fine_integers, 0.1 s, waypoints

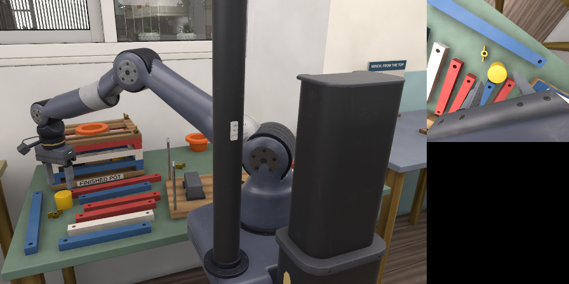R 469 487 86, 0 0 -100, 66 75 0, 67. Base. Camera -545 362 549, 88 -33 -34, -35 -94 0
46876,48730,8603,11109,29379,-10,6658,0,0,0

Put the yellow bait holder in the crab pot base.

46883,48728,4610,11105,29383,-19,6659,22,-1,-5
